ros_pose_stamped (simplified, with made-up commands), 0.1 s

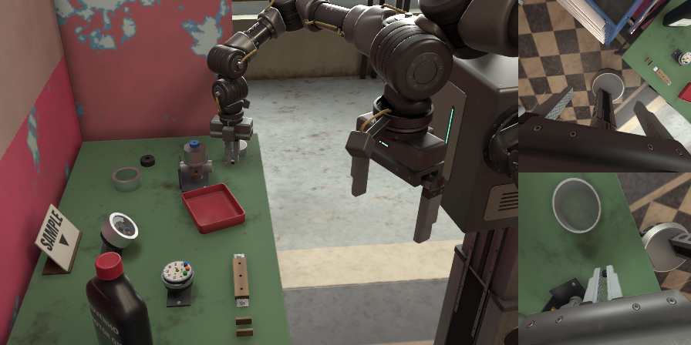R 419 -511 42, 0 0 -100, -92 39 0, 9. L 330 280 418, 0 0 -100, 34 -94 0, 110. Base. Camera 618 833 862, -17 -82 -54, -98 21 -1
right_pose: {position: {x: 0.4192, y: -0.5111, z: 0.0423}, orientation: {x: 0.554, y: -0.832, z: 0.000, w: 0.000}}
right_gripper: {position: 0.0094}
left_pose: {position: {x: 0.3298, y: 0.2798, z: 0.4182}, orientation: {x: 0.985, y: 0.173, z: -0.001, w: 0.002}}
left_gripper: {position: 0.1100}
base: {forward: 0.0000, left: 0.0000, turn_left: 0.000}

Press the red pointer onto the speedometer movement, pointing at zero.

right_pose: {position: {x: 0.4253, y: -0.4704, z: 0.0482}, orientation: {x: 0.405, y: -0.914, z: 0.000, w: 0.000}}
right_gripper: {position: 0.0000}
left_pose: {position: {x: 0.3305, y: 0.2803, z: 0.4180}, orientation: {x: 0.985, y: 0.173, z: -0.001, w: 0.002}}
base: {forward: -0.0001, left: 0.0000, turn_left: 0.000}
